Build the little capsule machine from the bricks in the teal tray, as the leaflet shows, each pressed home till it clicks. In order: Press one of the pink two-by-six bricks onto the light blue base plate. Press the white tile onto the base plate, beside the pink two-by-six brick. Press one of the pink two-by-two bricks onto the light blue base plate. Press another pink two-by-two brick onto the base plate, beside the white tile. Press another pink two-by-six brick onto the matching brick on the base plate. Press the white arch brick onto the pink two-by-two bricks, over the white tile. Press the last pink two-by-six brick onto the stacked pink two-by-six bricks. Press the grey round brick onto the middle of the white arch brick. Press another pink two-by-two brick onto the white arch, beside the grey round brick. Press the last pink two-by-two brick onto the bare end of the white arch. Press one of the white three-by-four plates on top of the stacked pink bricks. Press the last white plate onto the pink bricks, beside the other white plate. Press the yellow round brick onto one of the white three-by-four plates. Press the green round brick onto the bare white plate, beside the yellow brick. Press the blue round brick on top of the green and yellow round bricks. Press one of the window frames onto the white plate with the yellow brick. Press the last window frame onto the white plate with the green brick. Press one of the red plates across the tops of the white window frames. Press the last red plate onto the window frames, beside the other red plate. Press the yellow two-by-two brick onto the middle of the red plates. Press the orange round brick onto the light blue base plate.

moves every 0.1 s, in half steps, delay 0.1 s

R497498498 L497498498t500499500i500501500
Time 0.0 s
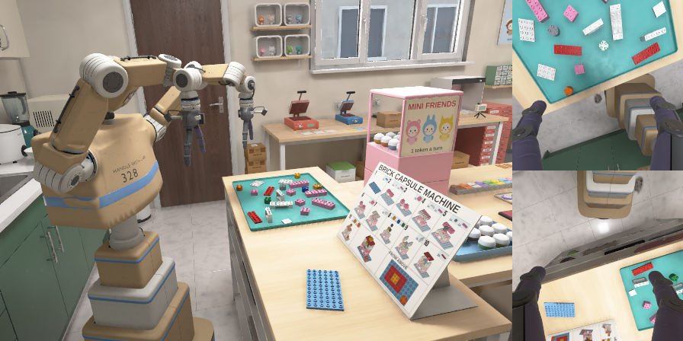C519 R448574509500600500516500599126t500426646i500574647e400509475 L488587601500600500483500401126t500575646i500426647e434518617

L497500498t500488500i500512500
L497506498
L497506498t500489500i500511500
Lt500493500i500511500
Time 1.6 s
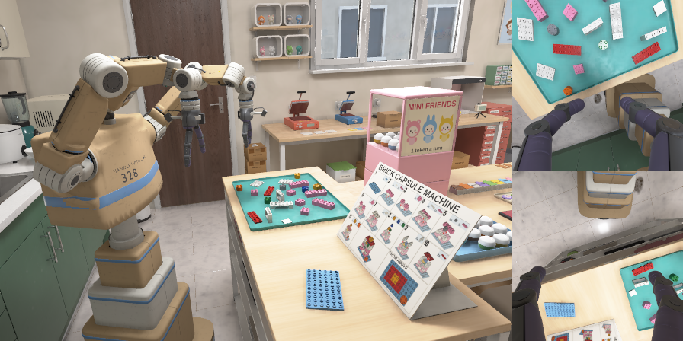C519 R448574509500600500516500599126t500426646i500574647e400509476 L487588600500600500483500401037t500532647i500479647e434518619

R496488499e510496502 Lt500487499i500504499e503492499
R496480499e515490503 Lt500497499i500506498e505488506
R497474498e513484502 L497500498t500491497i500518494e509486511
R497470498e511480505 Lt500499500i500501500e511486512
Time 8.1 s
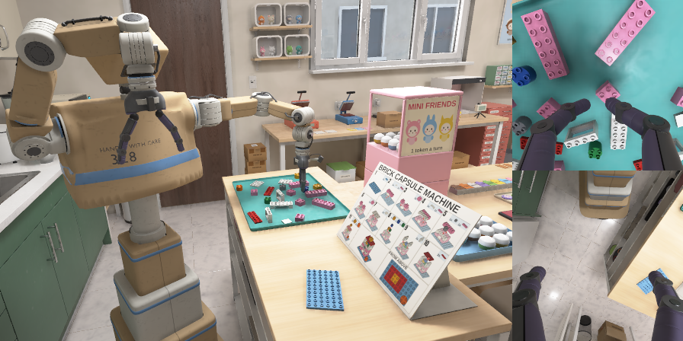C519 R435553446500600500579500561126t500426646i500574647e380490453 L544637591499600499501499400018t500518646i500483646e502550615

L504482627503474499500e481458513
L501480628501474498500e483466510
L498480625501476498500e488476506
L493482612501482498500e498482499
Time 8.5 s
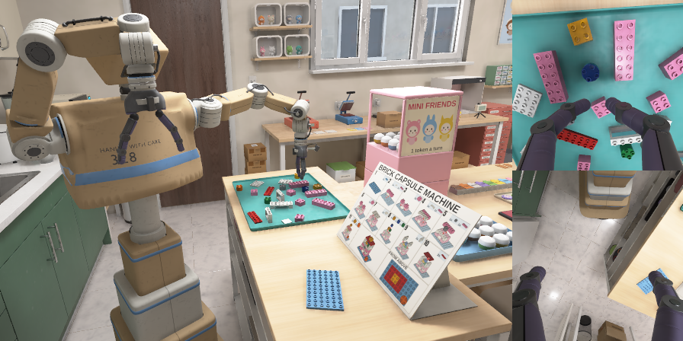C519 R435553446500600500579500562126t500426646i500574647e380490453 L545634619500600499521499402018t500518646i500483646e496542619

L494484593501486498500e506492495
L495488563503490499500
L495492538503494499500
L495496518
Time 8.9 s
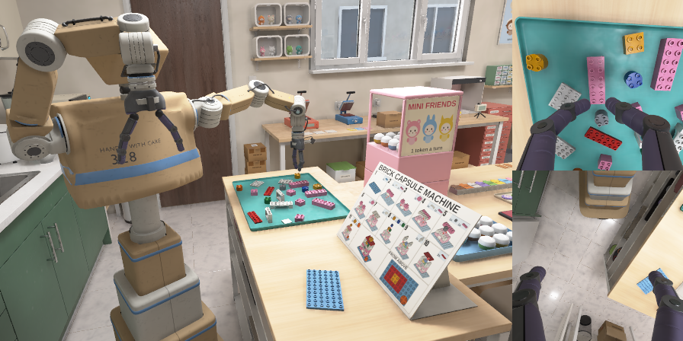C519 R435553446500600500579500561126t500426646i500574647e380490453 L545631638500600500530500405018t500518646i500483646e497540618

L495496507
hold
hold
hold
hold
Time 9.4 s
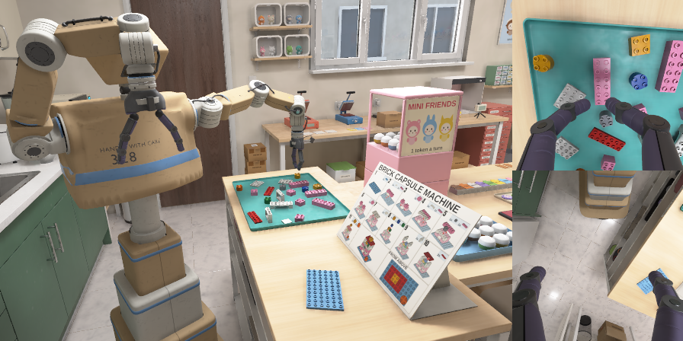C519 R435553446500600500579500561126t500426646i500574647e380490453 L544631639500600500531500405018t500518646i500483646e497540618

L498496496
hold
hold
L496498499
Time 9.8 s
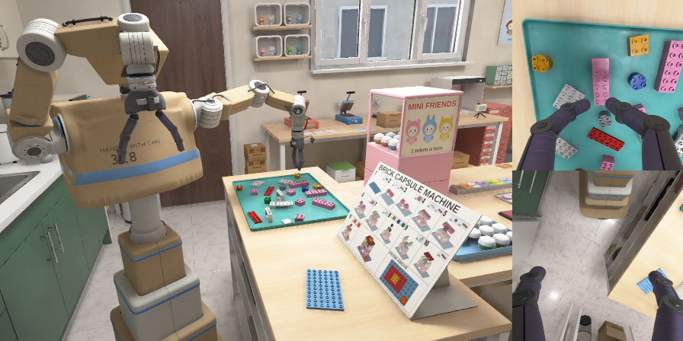C519 R435553446500600500579500561126t500426646i500574647e380490453 L545631638500600500531500405018t500518646i500483646e497539618

hold
hold
L499510497
L501526496
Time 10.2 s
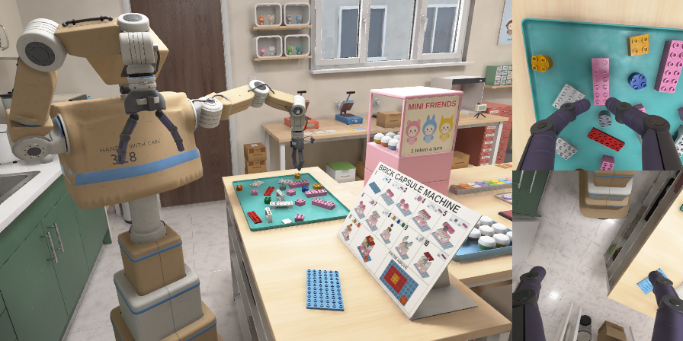C519 R435553446500600500579500561126t500426646i500574647e380490453 L545632638500600500531500405018t500518646i500483646e497540618

L502540494
L502550494
L501548496
L499538497t500495500i500504500
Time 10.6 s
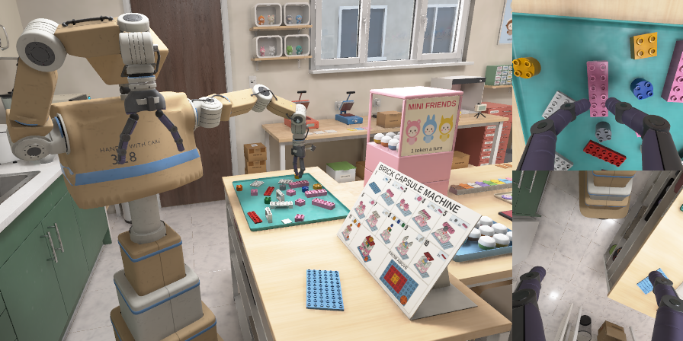C519 R435553446500600500579500561126t500426646i500574647e380490453 L546642637499600500531500405018t500518646i500483646e500544616

L497526498
L496514499t500495500i500504500
Lt500495500i500504500
Lt500495500i500504500
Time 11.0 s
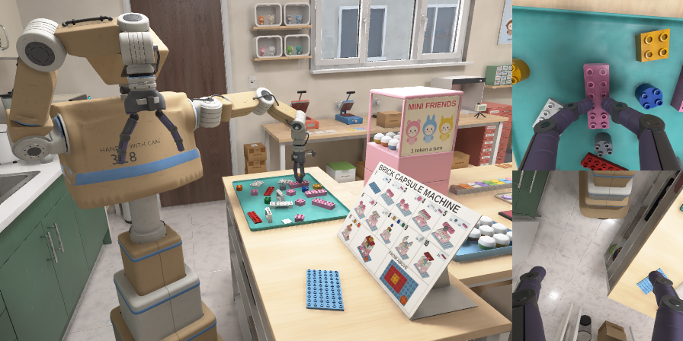C519 R435553446500600500579500561126t500426646i500574647e380490453 L546648637500600500531500405008t500512646i500487647e502548615

L497496501t500495500i500499500
Lt500495500i500499500
Lt500496498i500507497
Lt500492495i500517493
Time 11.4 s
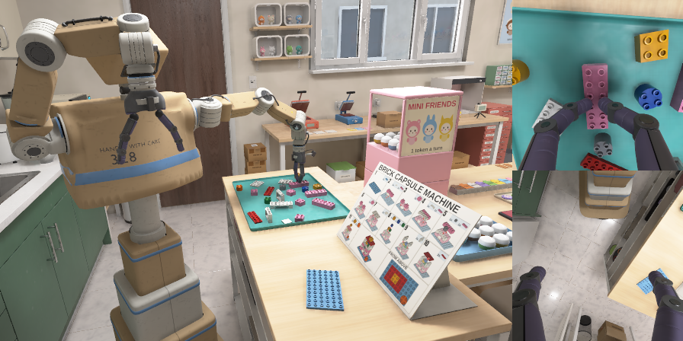C519 R435553446500600500579500561126t500426646i500574647e380490453 L546648637500600500531500405006t500508647i500485647e502548615

L496496499t500487493i500524489
L497482498t500488494i500522491
L496468492t500492496i500515494
L492460463498496499500t500493497i500512495
L491458435498490499500i500513494e477484518
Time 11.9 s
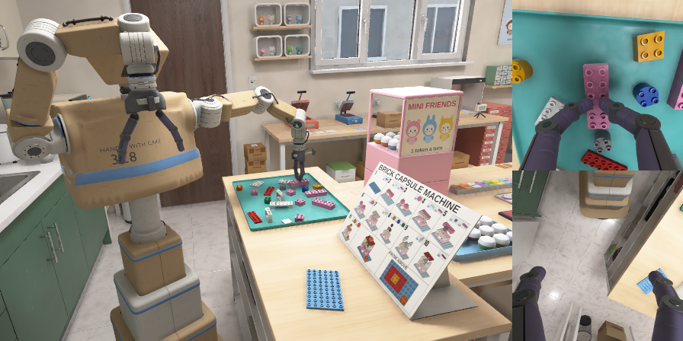C519 R435553446500600500579500561126t500426646i500574647e380490453 L546644635500600500531500405006t500510646i500487647e499544617

L491470415499488502500e484494513
L490484405499486502500t500491496i500515493e495502504
L490494405499484502500t500489495i500517492e504508498
L491496404499482502500t500491496i500515494
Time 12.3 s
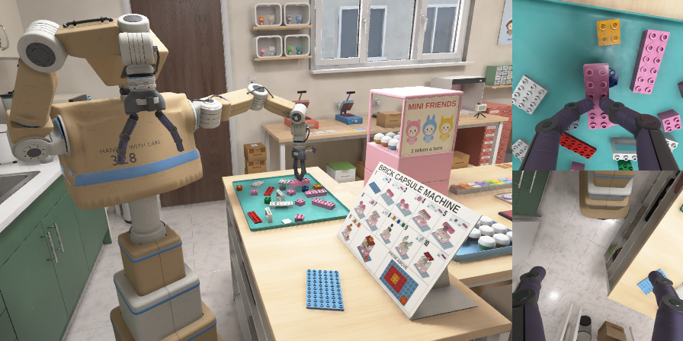C519 R435553446500600500579500562126t500426646i500574647e380491454 L545639619501600500539500408006t500510646i500487647e496543619

L490498403499480502500t500493497i500512495
L489498404500480500500
L491496404498480499500
L490496405497480501500
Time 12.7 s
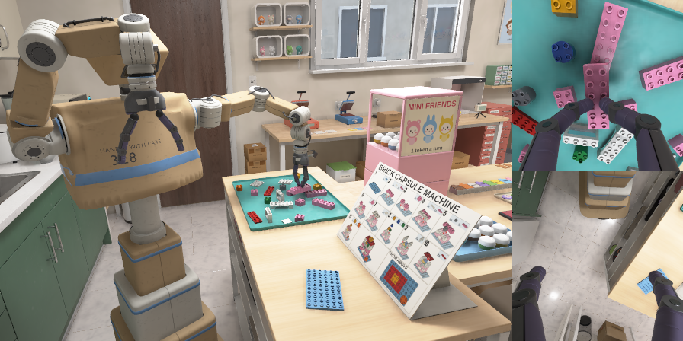C519 R435553446500600500579500562126t500426646i500574647e380490454 L543639595501600501553500415006t500510646i500487647e500546616

L490498405499478502500t500491496i500514494
L490498405499478502500t500492497i500513495
L491496404500478500500
L491496404500478500500t500491496i500515494
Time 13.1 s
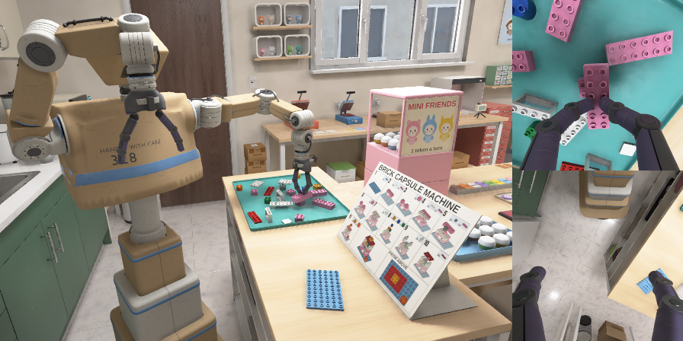C519 R435553446500600500579500561126t500426646i500574647e380490454 L542639574500600500566500425006t500510646i500487647e509548608

L490498403499478502500t500489495i500517492
L490496403497476501500t500487494i500520491
L491496404500476500500t500489495i500517492
L490496405500478500500t500487494i500520491e537508426
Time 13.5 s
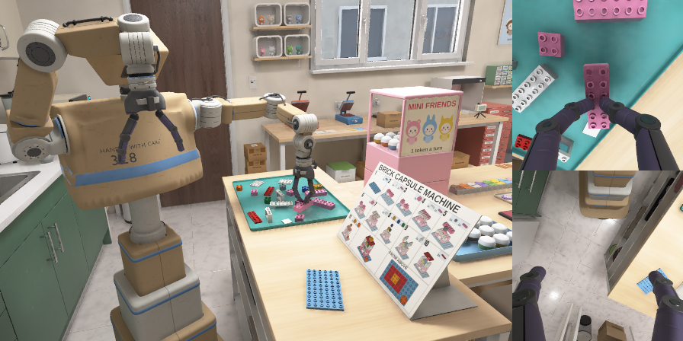C519 R435553446500600500579500561126t500426646i500574647e380490454 L541639553500600500578500438006t500510646i500487647e517552594

L490498403500478500500t500489495i500517492e532506420
L490496405498478499500t500487494i500520491e530500418
L489498407500478500500t500492496i500513494e522494416
L490496405498478499500t500493497i500512495e522486406
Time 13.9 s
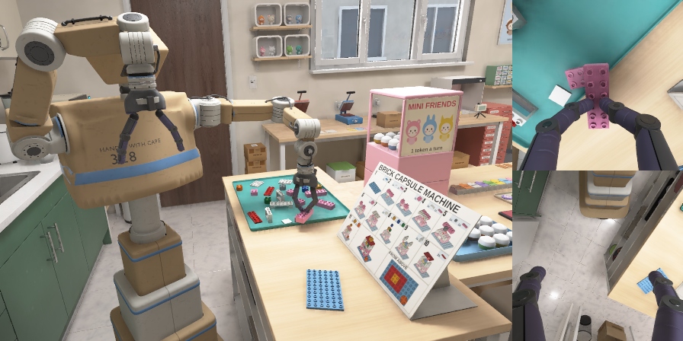C519 R435553446500600500579500561126t500426646i500574647e380490453 L539639535500600500586500450006t500510646i500487647e523552581

L490496405498480499500e514480403
Re504502505 L490496405500480500500t500492496i500513494e505478401
L492496407500480500500t500490495i500515493e499482400
L493494408499482497500t500492496i500513494
